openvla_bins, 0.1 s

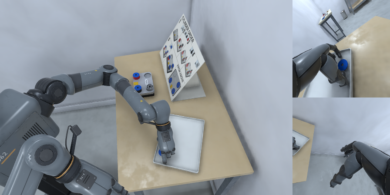R -111 260 583, 9 62 78, 89 30 -34, 96, tips 17 -13 122, 29 106 123, 6 107 125, -18 107 121. L 83 254 954, 9 62 78, -23 -75 62, 29, tips 17 -15 108, 27 -78 109, 6 -44 75, -13 -40 66. Base. Camera 915, -9 -62 -78

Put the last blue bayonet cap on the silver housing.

128 128 128 128 128 128 255 128 128 128 128 128 128 128 128 128 128 128 128 128 128 128 128 128 128 65 128 124 128 127 131 128 128 128 128 128 128 128 128 128 128
